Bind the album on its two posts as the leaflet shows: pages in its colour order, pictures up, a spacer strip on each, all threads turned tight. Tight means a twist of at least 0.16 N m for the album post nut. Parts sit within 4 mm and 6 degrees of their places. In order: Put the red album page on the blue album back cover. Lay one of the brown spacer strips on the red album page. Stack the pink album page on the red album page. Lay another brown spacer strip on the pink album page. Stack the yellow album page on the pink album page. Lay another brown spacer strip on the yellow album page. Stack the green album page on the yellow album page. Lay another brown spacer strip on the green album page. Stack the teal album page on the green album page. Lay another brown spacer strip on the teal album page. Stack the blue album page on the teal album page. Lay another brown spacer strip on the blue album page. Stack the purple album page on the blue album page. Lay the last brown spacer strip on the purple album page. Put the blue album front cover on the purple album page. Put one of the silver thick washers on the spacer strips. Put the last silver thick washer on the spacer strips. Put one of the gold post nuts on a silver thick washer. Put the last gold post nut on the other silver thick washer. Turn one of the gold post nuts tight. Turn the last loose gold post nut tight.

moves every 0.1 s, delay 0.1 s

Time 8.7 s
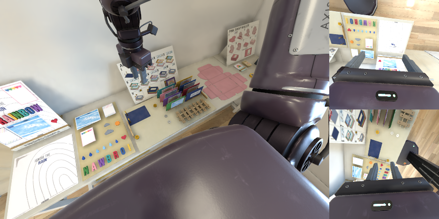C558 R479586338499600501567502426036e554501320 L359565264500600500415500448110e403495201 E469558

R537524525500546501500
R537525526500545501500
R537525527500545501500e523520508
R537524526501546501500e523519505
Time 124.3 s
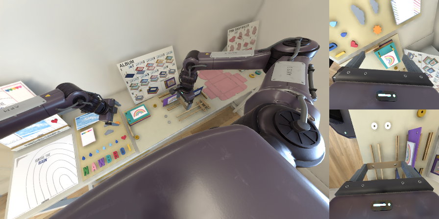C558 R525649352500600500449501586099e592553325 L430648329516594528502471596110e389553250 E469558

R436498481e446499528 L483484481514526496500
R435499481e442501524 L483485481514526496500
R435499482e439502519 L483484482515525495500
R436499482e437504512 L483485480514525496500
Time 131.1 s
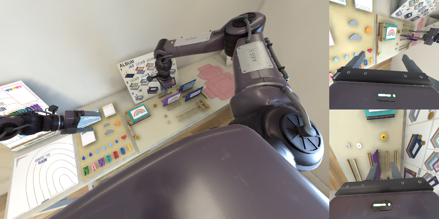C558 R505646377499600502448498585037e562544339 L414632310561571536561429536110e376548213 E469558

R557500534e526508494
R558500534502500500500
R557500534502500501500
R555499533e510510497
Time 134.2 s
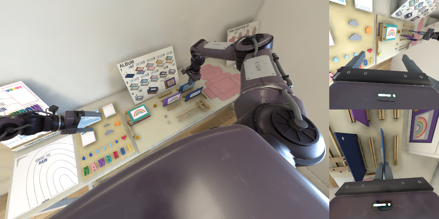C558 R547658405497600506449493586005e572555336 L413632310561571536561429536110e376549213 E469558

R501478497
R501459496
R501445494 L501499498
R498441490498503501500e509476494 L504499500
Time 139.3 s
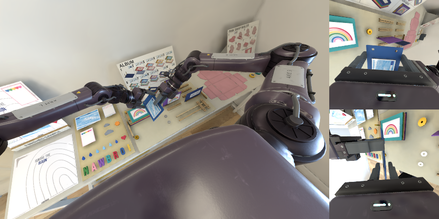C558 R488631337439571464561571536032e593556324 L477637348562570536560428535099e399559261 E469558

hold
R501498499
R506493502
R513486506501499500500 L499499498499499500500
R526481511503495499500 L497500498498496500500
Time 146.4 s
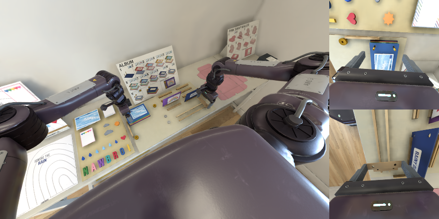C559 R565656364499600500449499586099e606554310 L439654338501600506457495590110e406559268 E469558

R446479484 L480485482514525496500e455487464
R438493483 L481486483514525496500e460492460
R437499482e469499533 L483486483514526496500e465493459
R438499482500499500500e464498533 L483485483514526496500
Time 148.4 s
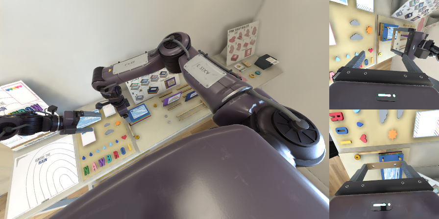C558 R438653332501600499448501586099e505555328 L413632310561571536561429536110e376550213 E469558

R498510509
R500504505
R501502501
R501501500
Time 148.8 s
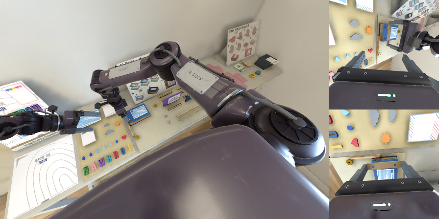C558 R435657336500600500448500586099e503557326 L413631310561571536561429536110e376550213 E469558

hold
hold
hold
hold
hold
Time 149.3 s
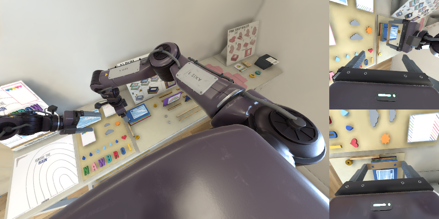C558 R435657336500600500448500586099e503557326 L413631310561571536561429536110e376550213 E469558

R503499500 L503499500
R504499500 L503499501
L503499501
hold
hold
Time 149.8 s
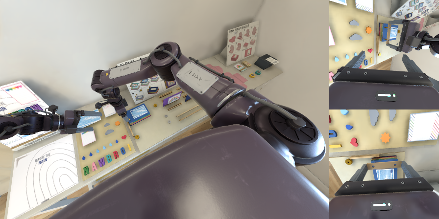C558 R436657336500600500448500586099e504557327 L414631310561571536561429536110e376550213 E469558

hold
R505500501
R508502502
R508503502
R507504502
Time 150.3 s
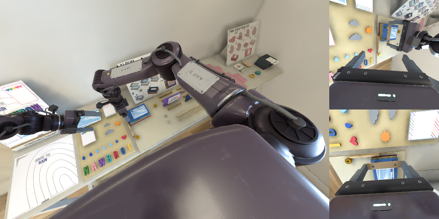C558 R438658337500600500448500586099e505557328 L414631310561571536561429536110e376550213 E469558

R505504502
R503503500
R502501499
hold
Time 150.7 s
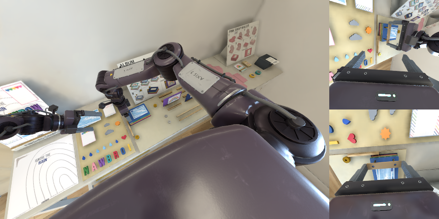C558 R439660337500600500448500586099e506558328 L414631310561571536561429536110e376550213 E469558

hold
R502501500
R502502500
R502504500
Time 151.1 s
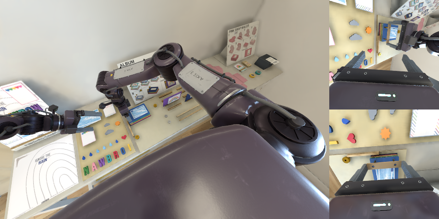C558 R439660337500600500448500586099e506559328 L414631310561571536561429536110e376550213 E469558

R502505500
R502508499
R502511499
R502513500
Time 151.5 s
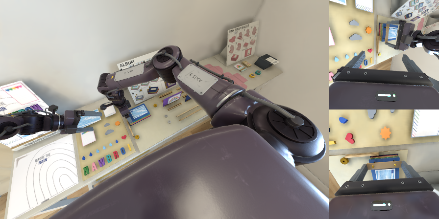C558 R439664337500600500448500586099e505561327 L414631310561571536561429536110e376550213 E469558

R501512500500500500511
R502507499
hold
hold
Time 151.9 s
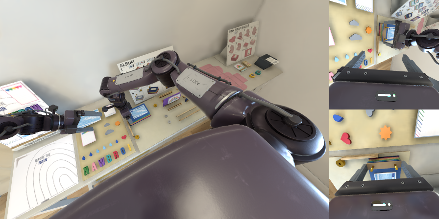C558 R439668338500600500448500586110e504563327 L414631310561571536561429536110e376550213 E469558

hold
hold
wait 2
R501491499
R503480500
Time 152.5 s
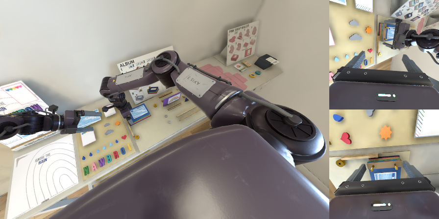C558 R439667337500600500448500586110e505563327 L414631310561571536561429536110e376550213 E469558

R509467504
R518460509e519474513
R533467518e530475518
R547481526500500500460
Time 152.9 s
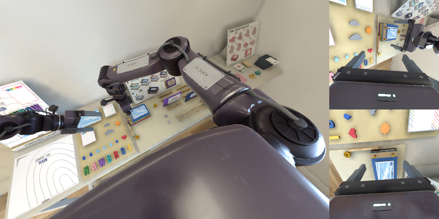C558 R447652342500600500448500586110e515552334 L414631310561571536561429536110e376550213 E469558

R554490529500500500460
R554490530500500500460
R553491529
R553492529e540490505
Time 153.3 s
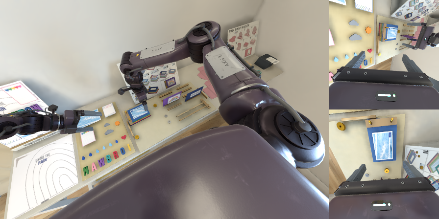C558 R469647355500600500448500586100e536548340 L414631310561571536561429536110e376550213 E469558

R555494527500500500460
R556495524501500501460
R558497520502500501465
R558498517503500501500
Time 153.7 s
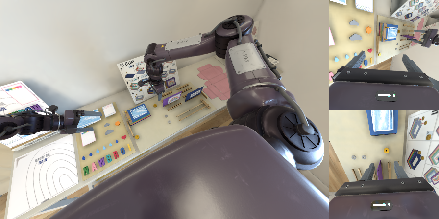C558 R493646367498600502448498586042e557545340 L414631310561571536561429536110e376550213 E469558

R556500514503501501500e543498490
R551500512503501501500e539499488
R538500508502500501500e527499490 L500500499
R524500505e515501494
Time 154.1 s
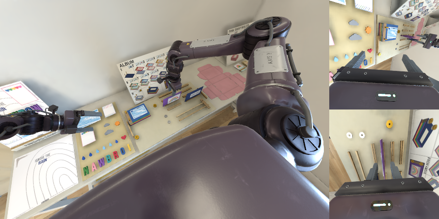C558 R514646372496600506449493586036e575544335 L413631310561571536561429536110e375550213 E469558

R511499503
hold
hold
R500499498
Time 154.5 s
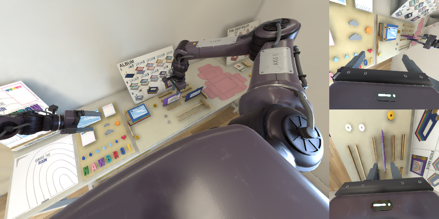C558 R517646373497600506449493586036e577545334 L413631310561571536561429536110e376550213 E469558

hold
hold
R500499499
R499499499
hold
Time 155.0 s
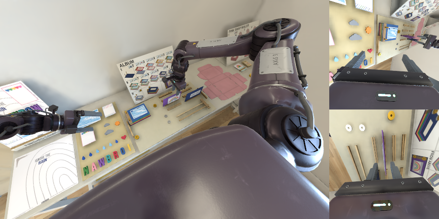C558 R517646373497600506449493586036e577545334 L413631310561571536561429536110e375550213 E469558

hold
hold
R500511499501500501500
R499522500
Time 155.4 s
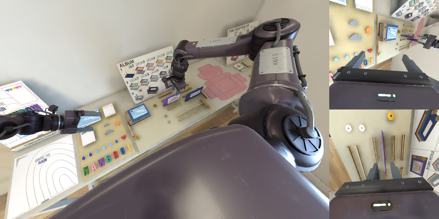C558 R517648373496600506449493586036e577546334 L413631310561571536561429536110e376550213 E469558

R500526501
R499523501501500500464
R500514500
hold
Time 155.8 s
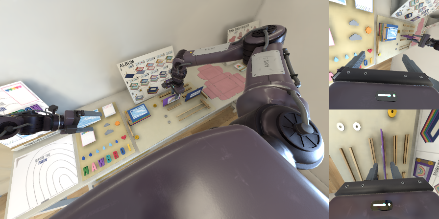C558 R517657374496600507449492586036e574549335 L413631310561571536561429536110e376550213 E469558

hold
hold
R500499499
R500498499
R500491498
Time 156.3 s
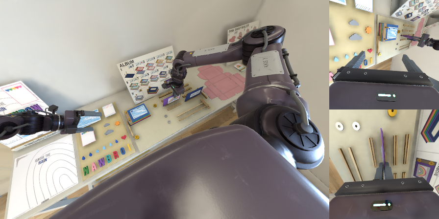C558 R517658374496600507449492586005e574550335 L413631310561571536561429536110e375550213 E469558

R501480498 L501499499
R502464497e507486496 L505499501
R502450495e509481494 L510499504
R502443493499502500500e509480493 L518499509
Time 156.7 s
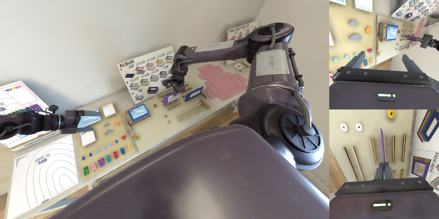C558 R517646373496600507449491586005e579544333 L415632311561571536561429536110e376550214 E469558

R500446491496505501500 L526499513
R495465485491514502500 L533500518
R490487479485522503500 L537500521
R487499477483526504500 L539500522e509502530
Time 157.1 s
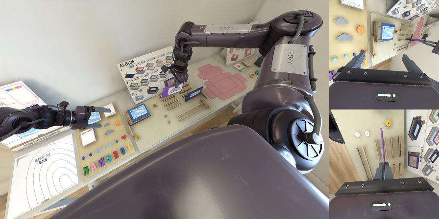C558 R516628369494600499463498593005e580540332 L427632319561571536561429536110e377552224 E469558

R486500476483527505500 L540499522
R487500475483526505500 L540498522
R487499476483526505500e502506500 L540498521
R486500477483527505500 L539500520
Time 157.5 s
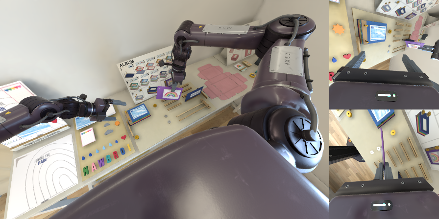C558 R511628359484597480497519598005e581543331 L442631327561571536561429536110e380552233 E469558

R485500477483527505500 L539499521
R485499477483526505500 L539500521
R484499479483526505500 L539499521
R482500479483527505500 L535499519
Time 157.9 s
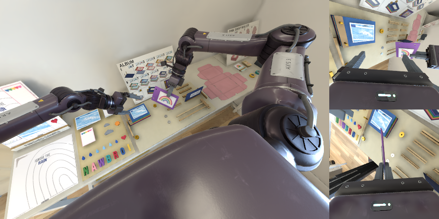C558 R503628349464586465536548580005e587549328 L462632339561571536561429536110e389556250 E469558

R480501479484526504500 L528498515
R476503479485524504500 L519499510e515500518
R472504481487521504500 L511499505
R477504486491515503500 L504499501
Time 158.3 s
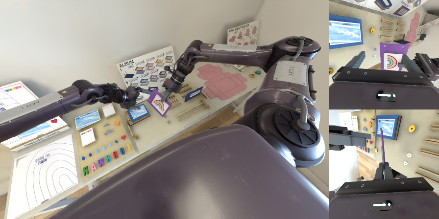C558 R495629341448576462556564552005e591553325 L472632345561571536561430536110e394557257 E469558

R485503491495509502500
R492501496498504501500
R498500498
hold
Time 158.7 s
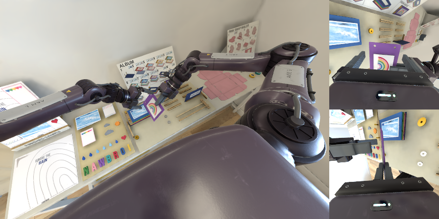C558 R488631337440571464561571536005e592555325 L473632346561571536561429536110e395557258 E469558

hold
hold
hold
L498499498
R499500499 L497499498
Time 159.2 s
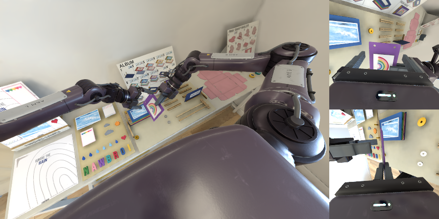C558 R488631337440571464561570536005e592555325 L473632346561571536561429536110e395557258 E469558

hold
R499500498
hold
hold
L504504502501500499500
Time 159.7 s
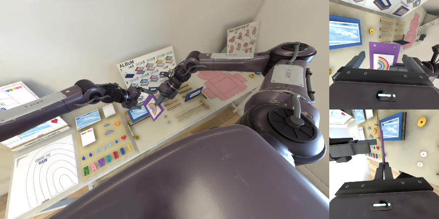C558 R488632337440571464561570536005e592556325 L473632346561571536561429536110e395557258 E469558

L508509505501500498500
L510512505
L509510505500500499478
L506505502
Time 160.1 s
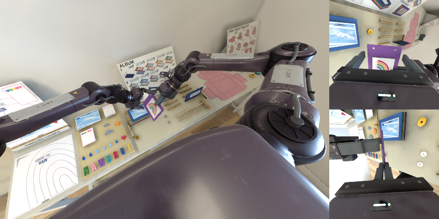C558 R488632337440571464561570536005e592556325 L477637348562569536559428536110e398561261 E469558

L501501499
hold
hold
hold
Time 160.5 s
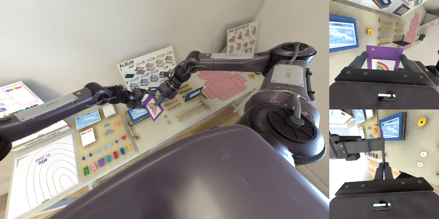C558 R488631337440571464561570536005e592556325 L477637349562569536559428536099e398561261 E469558

R500499499500500500527
hold
hold
hold
hold
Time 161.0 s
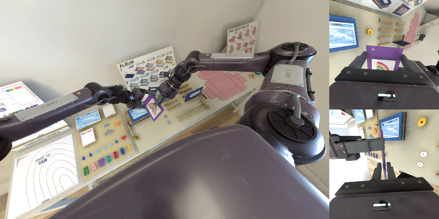C558 R488631337440571464561570536022e592556325 L477637349562569536559428536099e398561261 E469558

hold
R501498499
R505493502
R512487505
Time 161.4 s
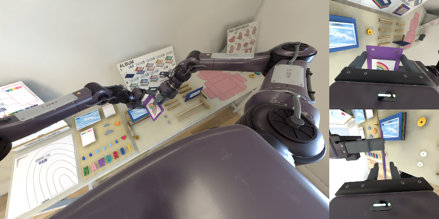C558 R489630338440571464561570536032e593555324 L477637349562569536559428536099e398561261 E469558

R525481511502497500500 L497500498498496501500
R536479514505492499500 L494502498495491502500
R541491513508486498500 L488505498491484502500
R542506511511480497540 L483508497488478503500
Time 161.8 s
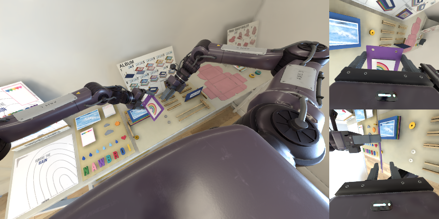C558 R503624344445574462557567548032e597553321 L474639349556573539555432549099e398561260 E469558

R542513510512478496540 L479509497486475504500
R542513510513477496540 L478510496484473505500
R543513510513477496540e495494504 L479510495483472505500e509496509
R544513510513477496540 L480509495484473504500e513495513
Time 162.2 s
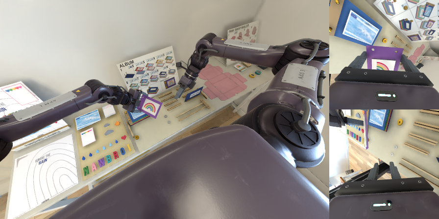C558 R519629348459583461541555573033e597552321 L466643347537584539535448578099e398562261 E469558

R544513511513477496540 L479509495484473504500e515499513
R543513511513477495540 L479509494484472505500e518501514
R543513512513477495540 L479509493484472505500
R543513512513477496535 L480509493484472505500
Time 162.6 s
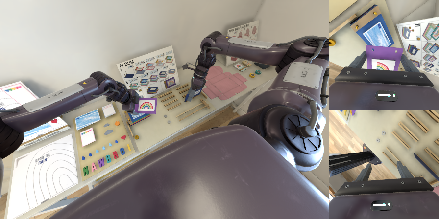C558 R540635355478592468512535593089e598550319 L456647345515595527495474596099e405560267 E469558

R543513512513478496500 L480509493483472504500
R542512512513478496500 L481508492484473504500
R542512512513478496500 L483510492486476504500e530498515
R541512512513478496500 L486512493489481503500e530495516
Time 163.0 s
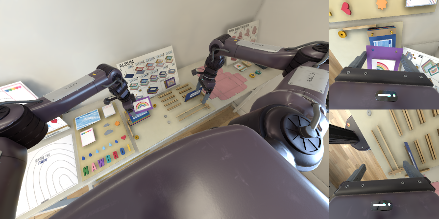C558 R559641361491598482480516597110e603552314 L448652342502600506457496590099e416561274 E469558

R541513513513478496500 L490512495494489502500e522498511
R538516514512479497500 L495513496498496501500e513504506
R526528512509484497500 L497511497
R514540510506490498500 L499506498
